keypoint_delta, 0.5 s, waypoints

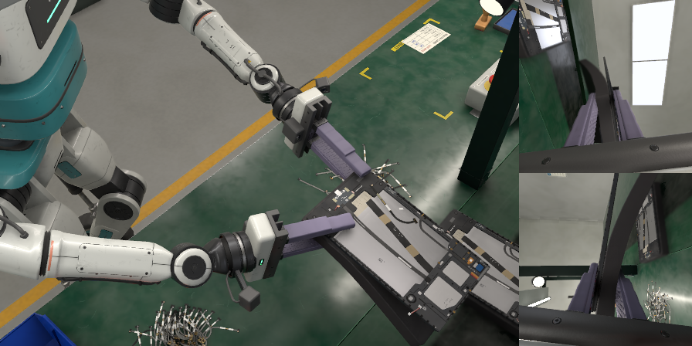R 130 799 591, 93 13 35, -16 99 6, 26. L 167 796 702, 60 14 -78, 15 -99 -6, 26. Camera 1783, -1 75 66, 100 1 0

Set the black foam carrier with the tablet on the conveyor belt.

R500551500499503500501494500 L500552500500502501502494500
